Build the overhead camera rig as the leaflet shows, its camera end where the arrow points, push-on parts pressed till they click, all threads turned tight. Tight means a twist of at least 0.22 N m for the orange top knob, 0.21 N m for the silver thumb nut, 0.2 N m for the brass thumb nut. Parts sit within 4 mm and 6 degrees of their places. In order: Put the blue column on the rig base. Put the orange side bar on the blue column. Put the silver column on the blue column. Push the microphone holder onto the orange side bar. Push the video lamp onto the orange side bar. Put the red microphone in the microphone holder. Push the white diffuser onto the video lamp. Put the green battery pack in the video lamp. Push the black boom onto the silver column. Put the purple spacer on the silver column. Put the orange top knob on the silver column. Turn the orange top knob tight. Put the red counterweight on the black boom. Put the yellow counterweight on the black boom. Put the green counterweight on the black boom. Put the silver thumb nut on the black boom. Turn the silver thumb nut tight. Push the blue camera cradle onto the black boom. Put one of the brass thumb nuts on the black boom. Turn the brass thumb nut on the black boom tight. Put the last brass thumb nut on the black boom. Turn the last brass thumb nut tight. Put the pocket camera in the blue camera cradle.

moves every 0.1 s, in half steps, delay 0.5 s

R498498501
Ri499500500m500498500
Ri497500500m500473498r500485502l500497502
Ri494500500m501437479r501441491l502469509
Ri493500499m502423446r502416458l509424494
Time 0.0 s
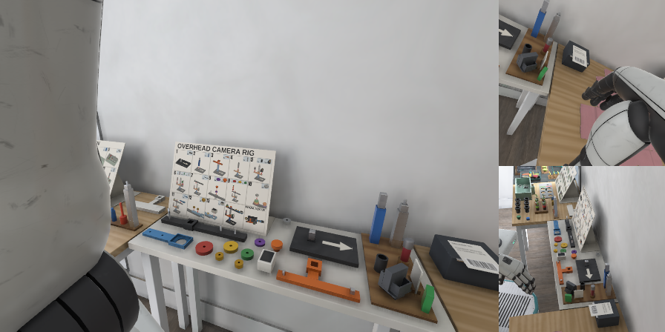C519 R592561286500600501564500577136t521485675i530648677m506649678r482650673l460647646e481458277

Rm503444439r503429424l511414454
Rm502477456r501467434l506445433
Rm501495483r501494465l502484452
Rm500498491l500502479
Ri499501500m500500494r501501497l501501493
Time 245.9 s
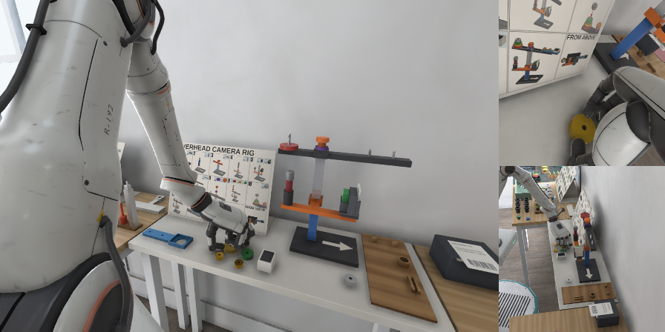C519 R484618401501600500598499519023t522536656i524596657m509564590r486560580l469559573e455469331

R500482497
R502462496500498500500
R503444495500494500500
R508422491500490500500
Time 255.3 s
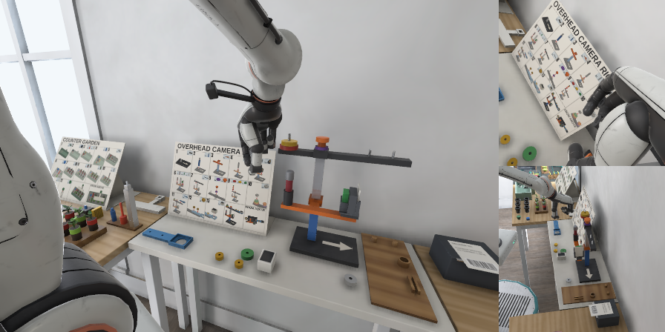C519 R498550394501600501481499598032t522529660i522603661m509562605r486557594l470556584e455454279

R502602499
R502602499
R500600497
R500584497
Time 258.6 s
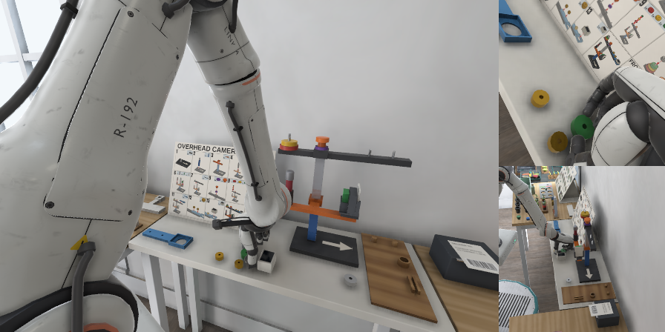C519 R497619394500600501481499598019t524539655i524596656m509562605r486557593l470556584e480465318

R500478497m500500495r500500496l501501497
R499462496500502500500t502515495i502487496r500500496l501501497
R500446490500506500500m500500496r499501496l500501497
R499424483500512500500m500500496r499501496l500500497
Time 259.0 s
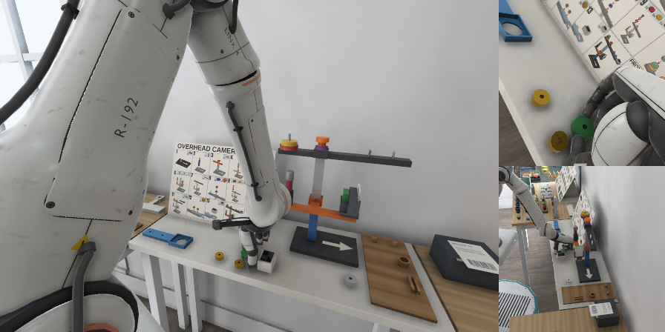C519 R497619393500600501481499598017t524539654i525593655m509561601r486557590l470556581e481465318

R500406474500516500500i502487495m500500496r500501496l500501497
R499396470498518501500m500501496r500501497l500501497
R499398470498518501500
R499398470498518501500m500502498r499502498l500501498
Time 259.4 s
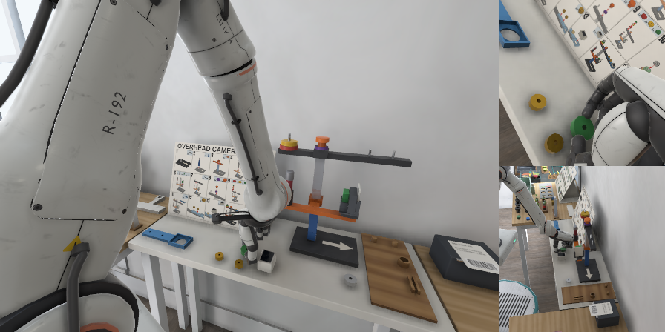C519 R497613393500600501482499598016t524539655i525592655m509561596r486557586l470557577e478463314

R501398469498520501500
R501398469497520500500
R502398470496520501500
R506400475496524501500
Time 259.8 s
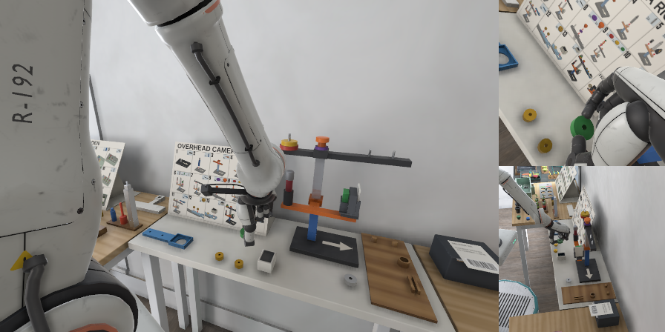C519 R497593388500600502494498600016t524539655i525592656m509562591r486558581l469559574e466456296

R512402483498530501500
R515416493498532501500
R518428504496534501500
R520440510496536501500
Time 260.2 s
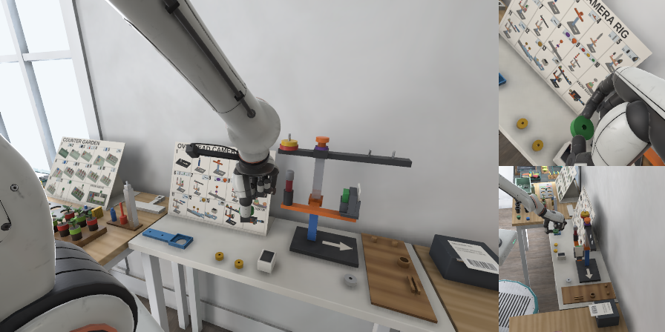C519 R496571381500600502508498600017t524539655i525592656m509563590r486560580l469560572e452455274

R523448513497536500500
R525454516499536498500
R525458519499536498500
R524460521499536498500
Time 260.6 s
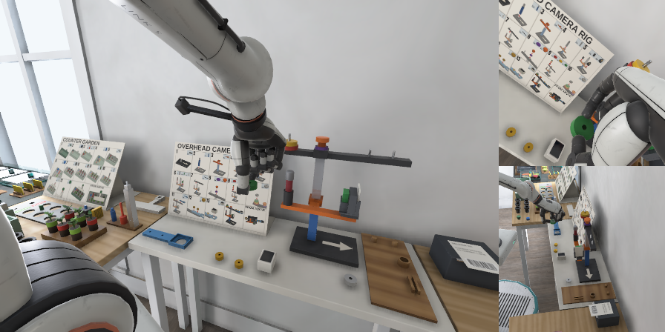C519 R499552378499600502531498595017t524539655i525592656m509563590r486560580l469560572e443458260

R527460525499536498500
R527462527499534498500
R529462533499536498500
R531464537499536498500
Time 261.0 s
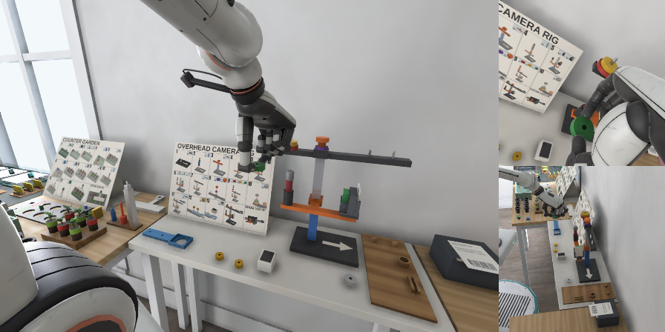C519 R503543380499600501553500585017t524539655i525592656m509563590r486560580l469560572e445459258

R533466545499536498500
R536468556500536500500
R540470568500536500500
R545474579499534498500
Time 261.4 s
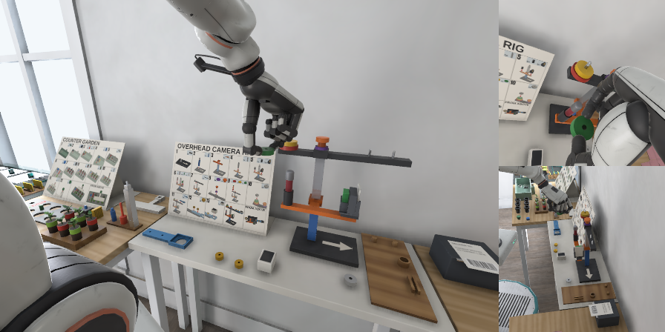C519 R509534385499600501573500568017t524539655i525592656m509563590r486560580l469560572e449457263

R547478585499534498500
R539484576499528498500
R530492558502522499500
R518504529502512499500
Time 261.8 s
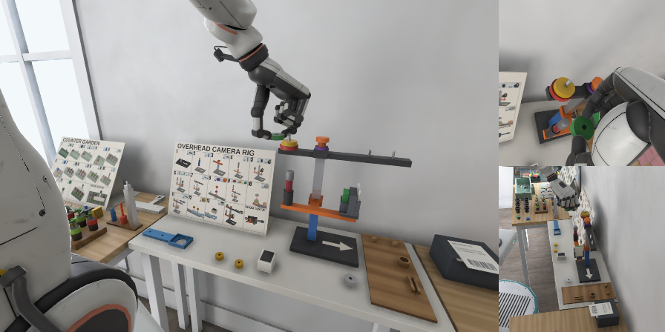C519 R517526397499600501591500542017t524539655i525592656m509563590r486560580l469560572e455455277

R509512511502506499500
R503510500
hold
hold
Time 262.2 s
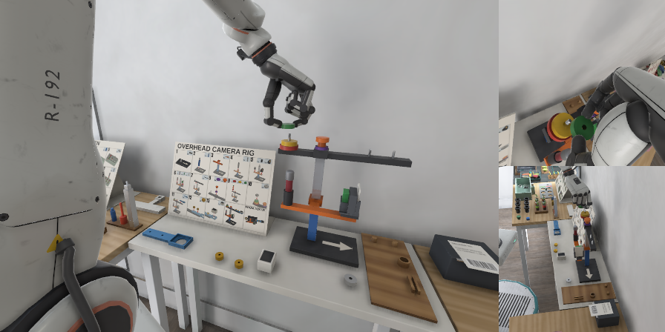C519 R525522412499600499598501522017t524539655i525592656m509563590r486560580l469560572e463457301

Rt503516494m500501499r500501499
hold
hold
hold
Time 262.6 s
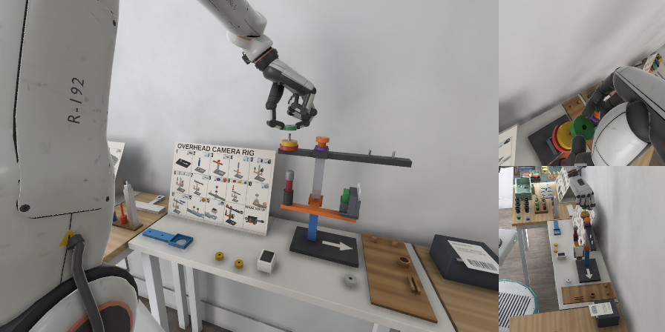C519 R528525417500600500599500515017t524539655i525592656m509563590r486560580l469560572e465459308

R502496496
hold
hold
hold
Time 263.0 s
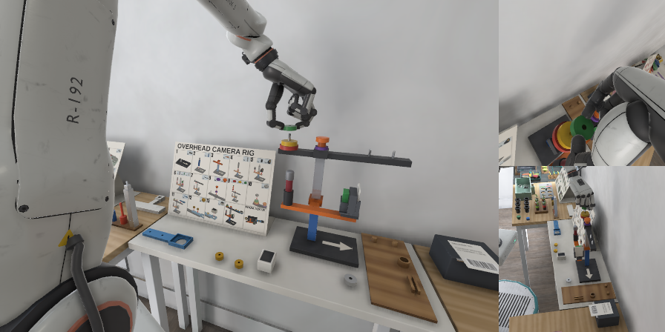C519 R528525417500600500599500515018t524539655i525592656m509564589r486560579l469560572e465458307

R502500499
R502504499500500503500
R500508500
R500508497
R499508496
R500504497
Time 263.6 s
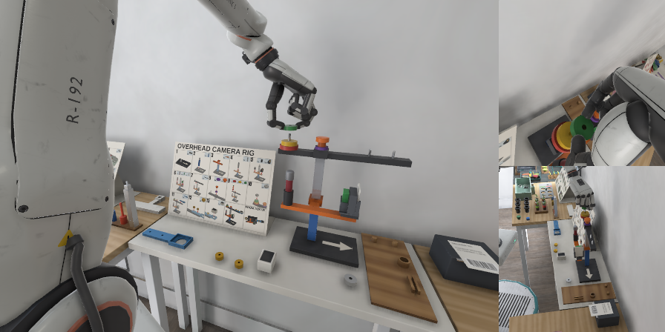C519 R528524417500600500599500516018t524539655i525592656m509564589r486561579l469560572e465458307

R500504497
R500504497
R500504497
R500506497
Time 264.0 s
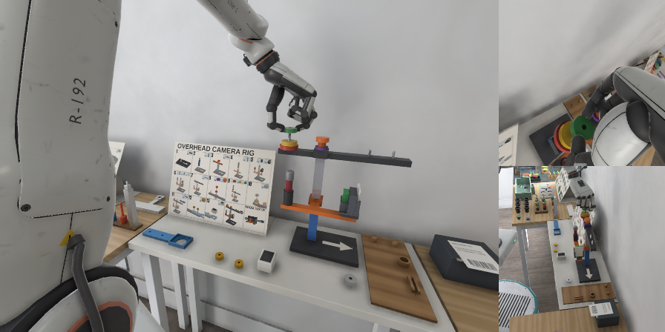C519 R528526417499600500599501516018t524539655i525592656m509564589r486561579l469560572e465459308

R500508497
R500510497
R500510497
R500510497
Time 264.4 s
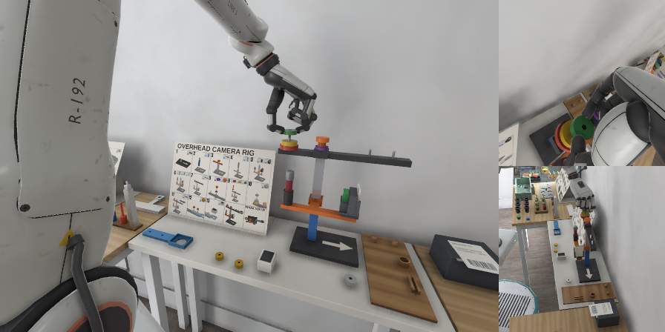C519 R528528417499600500599501516018t524539655i525592656m509564589r486561579l469560572e465459308

R500508497
R500498497i502488496
hold
R500498497
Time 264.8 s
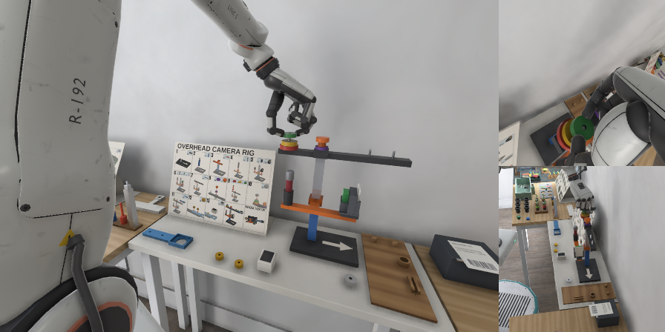C519 R528530417499600500599501516018t524539655i525592656m509564589r486561579l469560572e465459308

hold
hold
hold
hold
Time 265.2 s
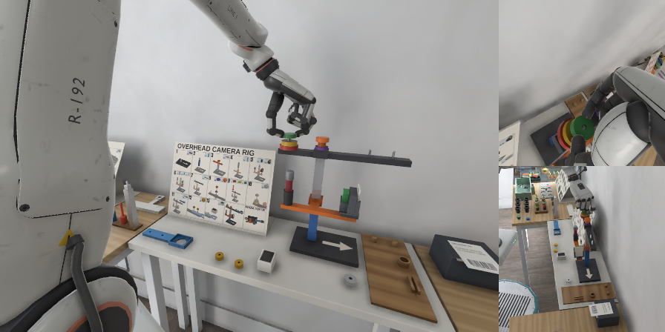C519 R528530417499600500599501516018t524539655i525592656m509564589r486561579l469560572e465459308

R500500497501500502500
R499504496504500502500
R499508496
R500512497
R500514497
R500498497500500500500
hold
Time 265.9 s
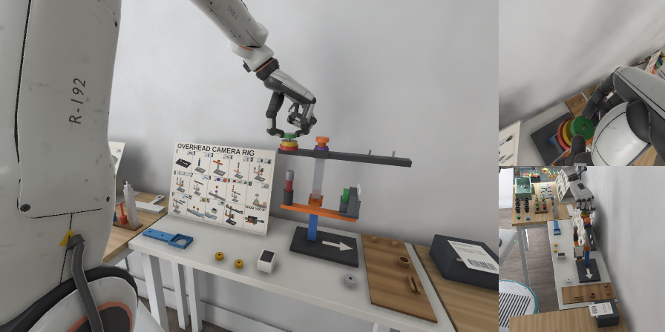C519 R528530417499600500599501516018t524540655i525592656m509564589r486561579l469560572e465459308

hold
hold
hold
hold
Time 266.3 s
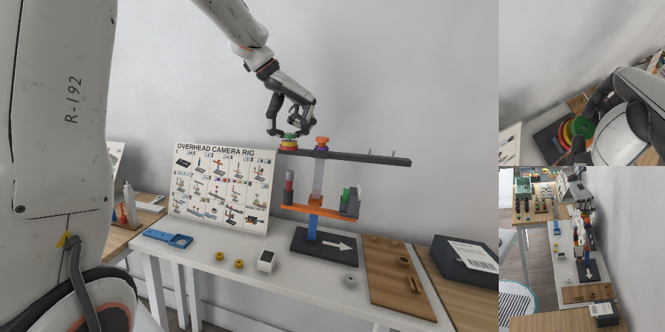C519 R528532417498600502599502515017t524540654i525593656m509564589r486561579l469560572e465458307

hold
R499500496501500494500
R498502494501500489500
R498504497
R500506497500500497500
R500508497
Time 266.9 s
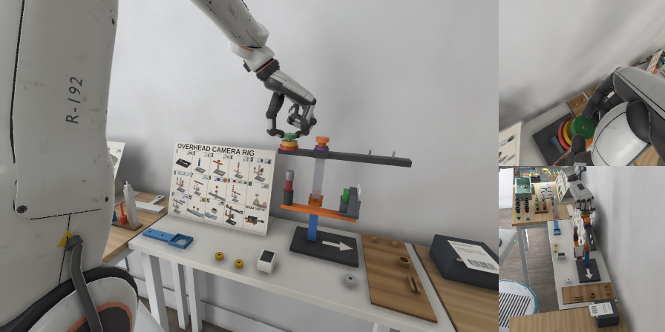C519 R528531417498600502599502516017t524540654i524593656m509564589r486561579l469560572e465458307

R500504497
R500502497
R500504497
R500506497
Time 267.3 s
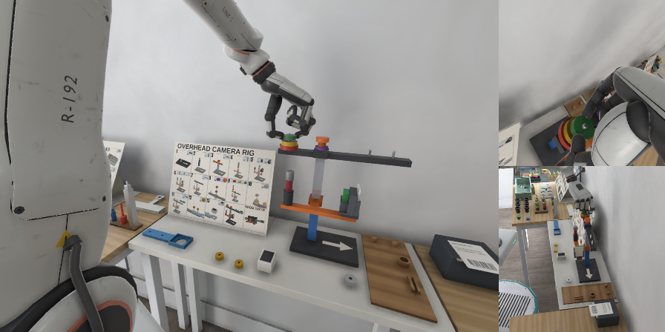C519 R528532417503600503599496516017t525540654i524593656m509564589r486561579l469560572e464458306

R500508497
R500510497
R500512497
R500514497
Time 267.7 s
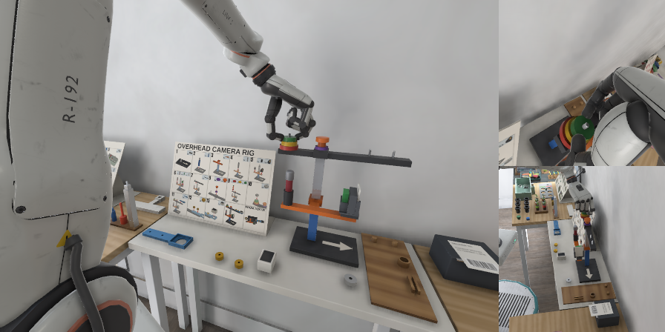C519 R528533417503600502599496516017t525540654i524593656m509564589r486561579l469560572e464458306

R500518497
R500520497
R500498497
Rt501513496i502486495
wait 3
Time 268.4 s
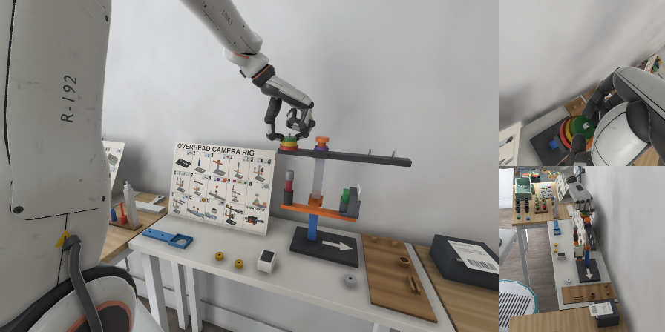C519 R528533417504600503599496515017t525541653i524593656m509564589r486561579l469560572e464458306

hold
R500502497t500508498i501492497
Rt500501500i500499500
R500500497t500499500i500501500
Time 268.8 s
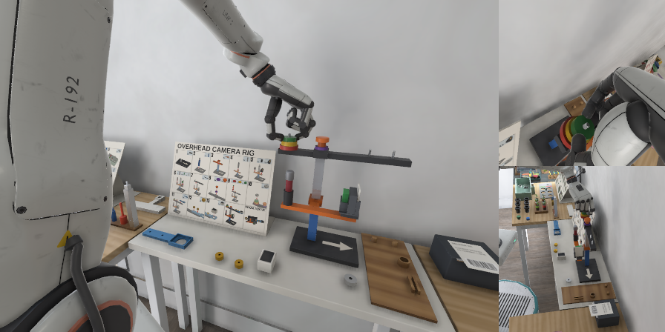C519 R528533417503600502599496516017t524541654i524593656m509564589r486561579l469560572e464458306

R500496497t500498500i500501500
R500490497t500498500i500502500
R500482497t500497500i500502500
R500470497t499495500i499505500m500498505r500498503l500499502
R500458497m500499508r500497509l501497508
R500448497t500497501m500499508r500499507l501498505
R500444497m500500509r500499504l502496505
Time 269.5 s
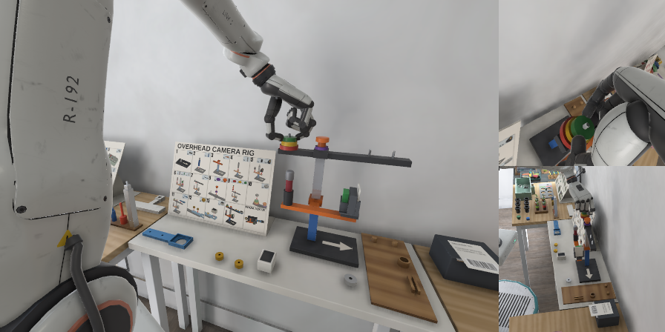C519 R528533417503600502599496516020t524539654i524595656m509564589r486561579l469560572e464458306

R499462496m500499508r500500503l501498504
R499486496m500499507l501498504
Rr500500503
Rr500500503l500500502
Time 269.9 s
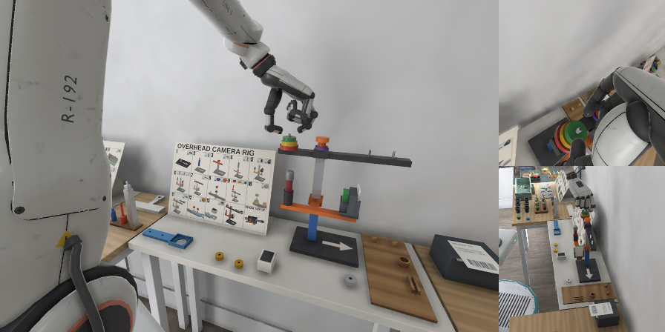C519 R528526417503600502599496516027t523534654i523600656m509563595r486558585l469557577e464458306

R500500497r500500503
Rr500500503l500501502
R500500497
R500500497
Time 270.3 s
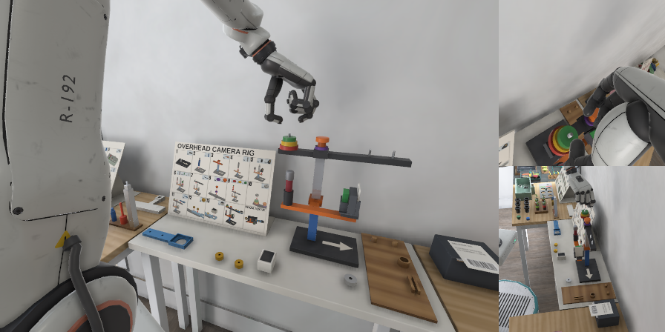C519 R528520417503600502599496516027t524533655i523600656m509562604r486558589l470555582e464458305

hold
hold
hold
Rt500499501i500501502m500500501
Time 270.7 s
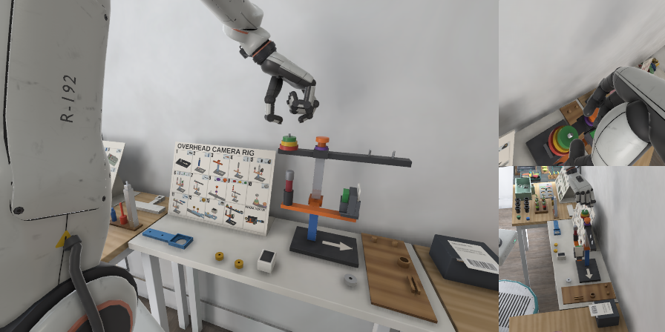C519 R528520417503600502599496516027t524533655i523600656m509562605r486558593l470555584e464458306

Rt500492510i500511513m499501516
Rt500475521i503529522m498513545
Rt499461519i509541517m498553566
Rt498461509i507534505m501583553
Rt498476500i507516499m502572525
Ri504505499m502534502
R500498497m501512499
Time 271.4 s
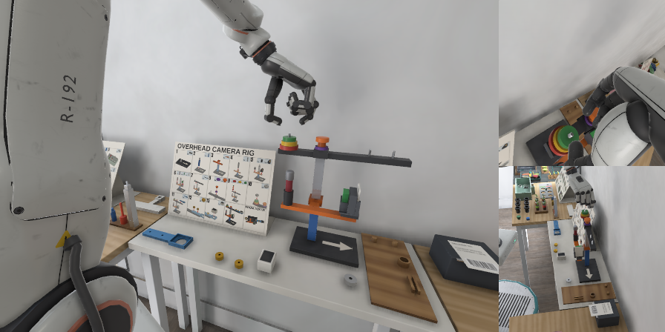C519 R528520417503600502599496516035t524528661i523608666m508561615r486558594l470555584e464458306

Rm500504500
R497498487t500505501i500493501m500494501
R491498469t500510501i500488501m500487500
R485498448t500512501i500488500m500488500
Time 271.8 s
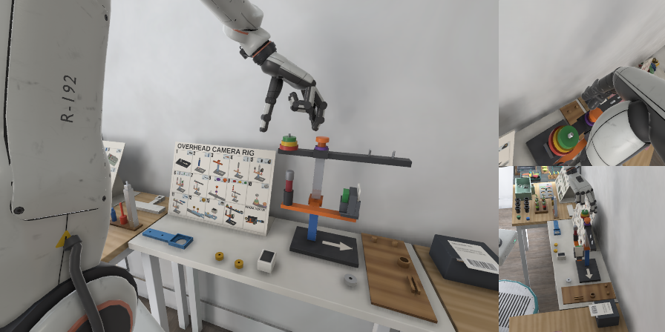C519 R528520417503600502599496516135t522487676i531647677m508638679r486558594l470555584e464458306

R480498432t500513500i500490499m500489500
R482506415t500512500i500489500m500488500
R489518402498502501500t500512500i500487500m500488500
R505534399498506501500t500513500i500487500m500488500
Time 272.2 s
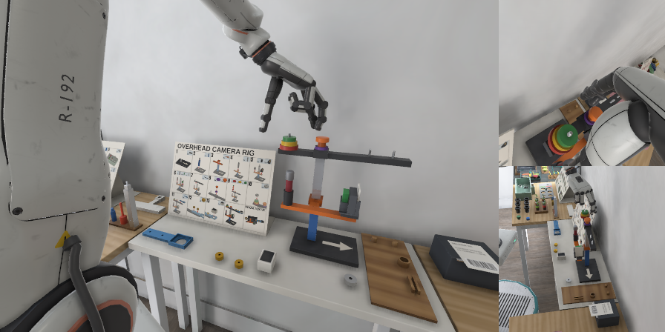C519 R528520416503600502599496516136t522486676i534646678m509647678r486558594l470555584e464458305

R526550406498508501500t500512500i500488500m500488500
R543562418497508502500t500511500i500488500m500488500
R553568425497510502500t500510500i500488500m500488500
R552568431497510502500t500510500i500488500m500488500
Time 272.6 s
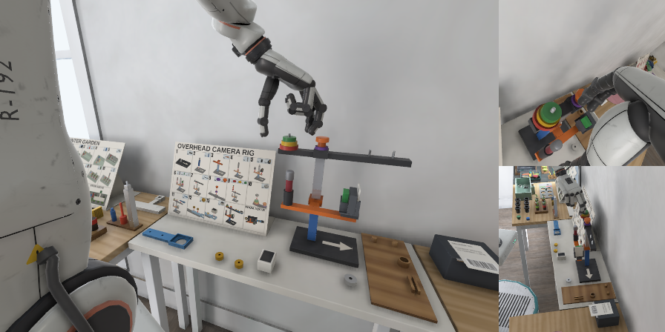C519 R523521400504600503599496516103t522504677i534628678m509628678r486558594l470555584e460455291

R554572430497510500500t500509500i500490500m500489500
R555570434497510500500t500509500i500495500m500495500
R556574436497510500500t500499500i500499500m500499500
R555578447499510498500t500505499i500496499m500496499r500500499l501500499
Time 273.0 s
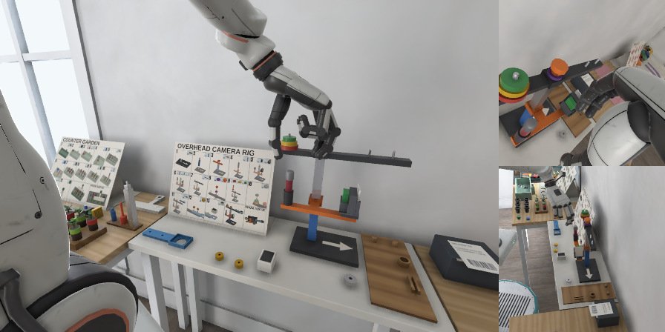C519 R528531383503600503599497511076t522517677i534614678m509614678r486558594l470555584e455455277

R553586464499508498500t500501500i500499500m500498500r500499500l501500500
R549592485499508498500t500505500i500499500
R545594503t500503500i500499500m500499500
R537586514498504497500t500512498i499494499m500494498r500501497l500501498
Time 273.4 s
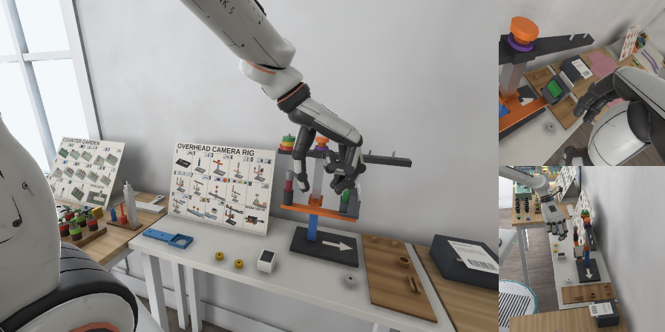C519 R541549367500600501600500503050t522530677i534601678m509601678r486558594l470555584e453455276

R533580520t500501500i500499500m500499500r499500500l500500501
R529574521500504497500i500502501m500502501r500500501l500500501
R528568519
R526560517
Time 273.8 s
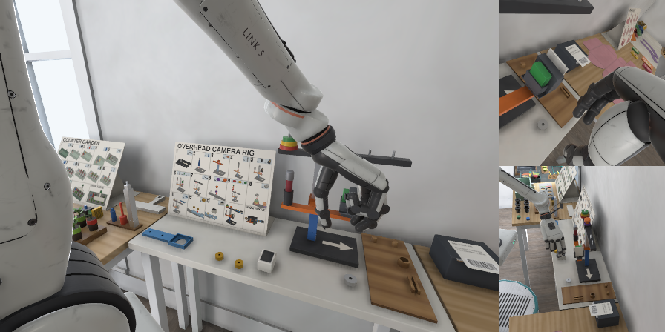C519 R551565360499600501600501498047t522531676i534599678m509599678r486557593l470555584e459454284

R524554517500502497500
R520550515
R517544515502502499500
R513538510
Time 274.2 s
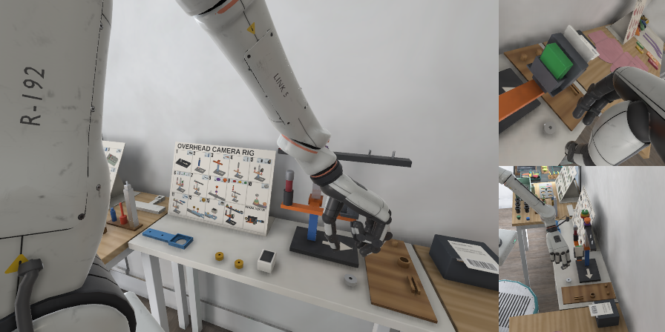C519 R558583363499600499600501496040t522536676i534597678m509597678r486557593l470555584e470457297

R512530509
R508524504500500497500
R504520502
R500512500
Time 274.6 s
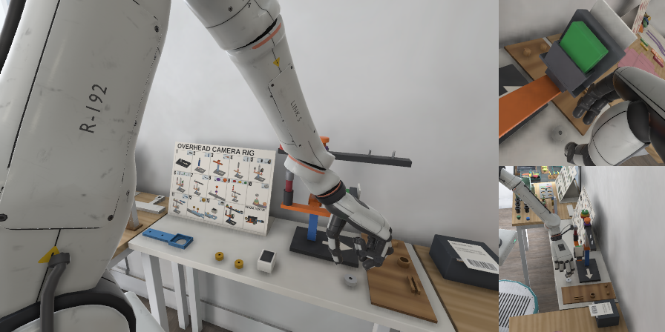C519 R563597367499600499600500494044t522534676i534599678m509599678r486557594l470555585e479461307

R500504500
hold
hold
hold
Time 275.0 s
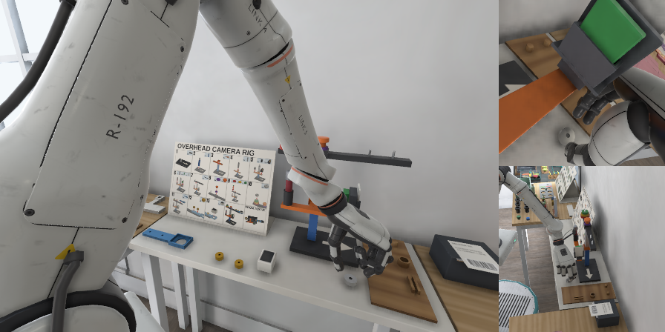C519 R566604368500600499600500493044t522534676i534599678m509599678r486557594l470555585e484464312

hold
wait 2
R499496498
hold
hold
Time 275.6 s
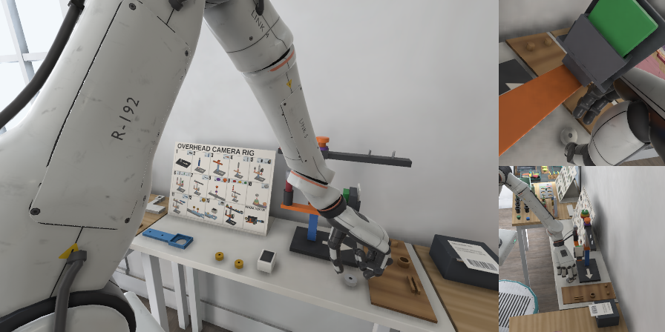C519 R566605369500600499600500493044t522534676i534599678m509599678r486557594l470555585e485465313

hold
R499514498
R499528498
R499532498
R499524498500502500500
R499516498
R500510500
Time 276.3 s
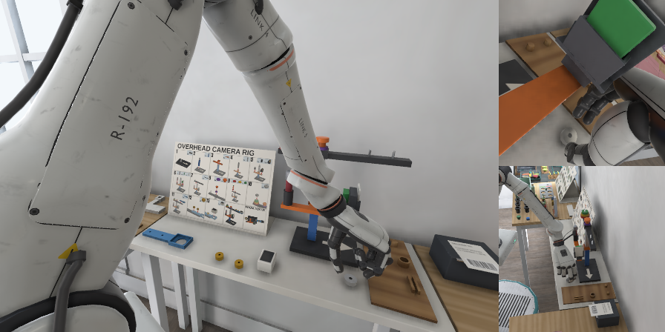C519 R566605369500600499600500493044t522534676i534599678m509599678r486557594l470555585e485465313

R500504500
R499502498
hold
hold
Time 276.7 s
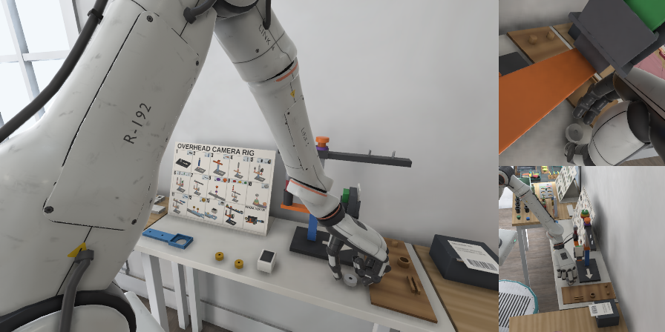C519 R566611369500600499600500493044t522534676i534599678m509599678r486557594l470555585e488467317

R499498498t500502500i500496500m500497500
Rt500505500i500494500m500495500
Ri500494500m500494500
Ri500494500m500494500
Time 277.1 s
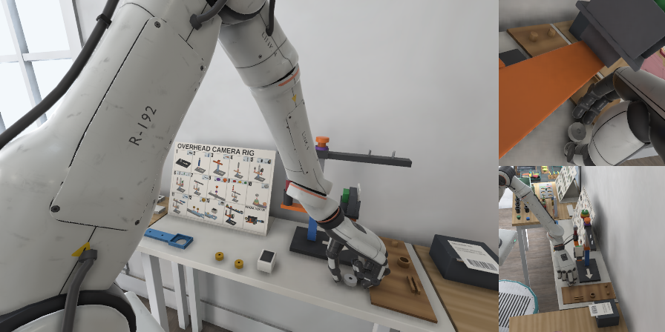C519 R566613369500600499600500492044t522534676i534599678m509599678r486557594l470555585e489468318

Rt499503501i500494500m500494500
Rt499503500i500493499m500494499
Rt500504500i500493500m500494500
Rt500506500i500494500m500495500
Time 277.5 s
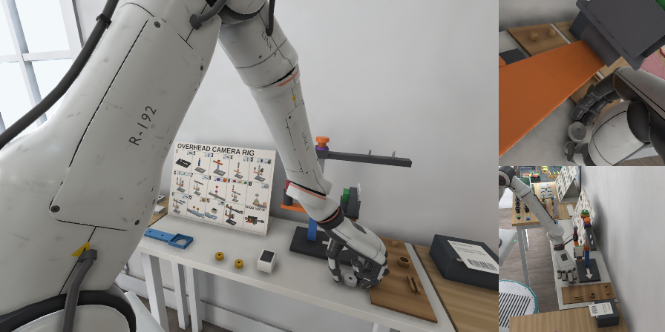C519 R566613369500600499600500492039t522536676i534596678m509596678r486557594l470555585e489468318

Rt500503499i500499499m500500499
Rt501509498i499498498m500498498r500500497l500500498
Rt501514495i499495497m500495497r500500496l501500496
Rt501515496i499493498m500493498r500500496
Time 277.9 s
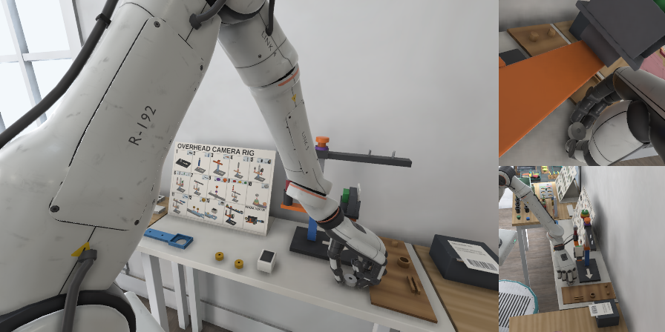C519 R566613369500600499600500492026t521540677i534587678m509588678r486557594l470555585e489468318

R499496498t501515496i499492498r500500496l501501496
R499488498t501514497m499492497r500500496l501501496
R498478497500498500500r500500496
R491466492500494500500r500501496l500501497
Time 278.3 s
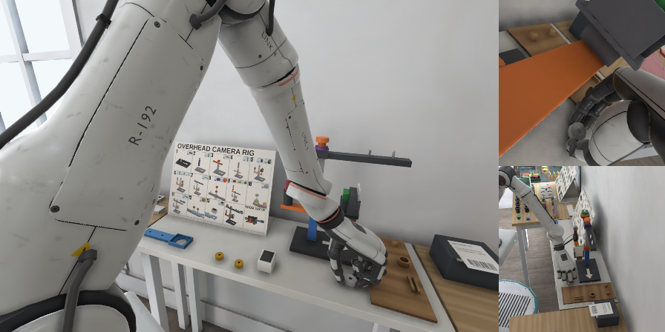C519 R566613369500600499600500492024t521541677i534586678m509588678r486557593l470555584e489468318

R479456486500490500500t502514496m500493497r500501496l500501497
R458444472500480500500
R441436460500470500500r499501496l500501497
R435430462501464502500
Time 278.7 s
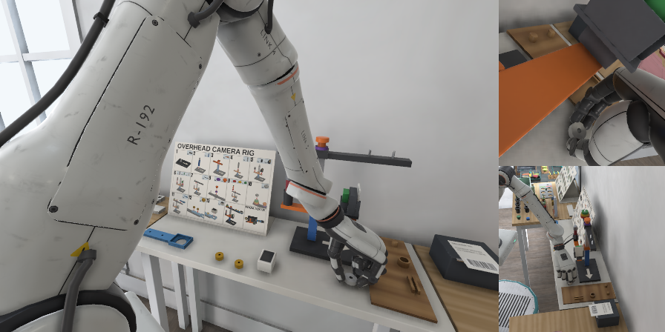C519 R566612369500600499600500492022t521543676i534586678m509587678r486557588l470556579e488468317

R439430474500464503500
R448426492500466503500r500502499l500501499
R453422509500466503500
R462420522500468503500
